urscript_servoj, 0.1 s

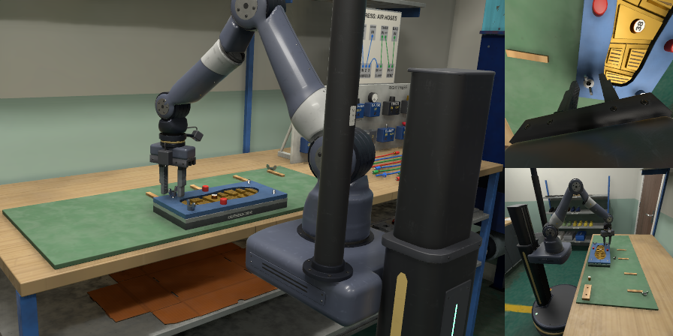R joints -18 42 88 0 51 82, 498 145 71, 0 0 -100, -89 -45 0, 40. Torso joints 522. Base. Camera -616 796 457, 75 -62 -24, -63 -78 4
servoj([-0.3186, 0.7250, 1.5275, 0.0000, 0.8902, 1.4266])
rq_move(162)
set_torso([0.522])
set_base([0.000, 0.000, 0.0000])

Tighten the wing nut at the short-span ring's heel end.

servoj([-0.3084, 0.7020, 1.5327, -0.0003, 0.9084, 1.4080])
set_base([0.000, 0.000, 0.0002])
